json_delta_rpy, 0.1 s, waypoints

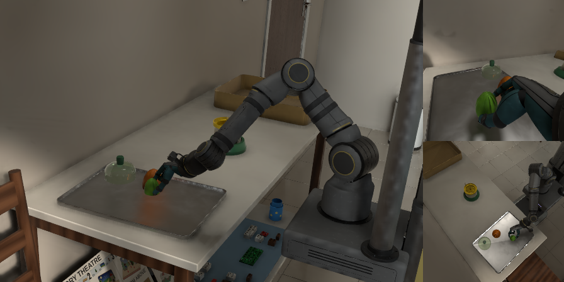R 566 164 69, 48 40 -78, 64 -77 0, 25, tips 13 12 104, 13 62 105, 5 37 55. Base. Camera -130 1354 782, 38 -85 -38, -90 -43 6

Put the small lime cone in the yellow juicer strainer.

{"arm": {"position": {"x": -1.2, "y": -48.1, "z": 8.2}, "rotation": {"roll": 0.1, "pitch": -0.1, "yaw": -0.3}, "grip": 0.13, "thumb": {"thumb_x": 0.2, "thumb_y": 7.7, "thumb_z": -1.1}, "index": {"index_x": 1.1, "index_y": -7.5, "index_z": -1.1}, "middle": {"middle_x": 0.0, "middle_y": 0.0, "middle_z": -0.2}}, "base": {"forward": 0.0, "left": 0.1, "turn_left": 0.0}}
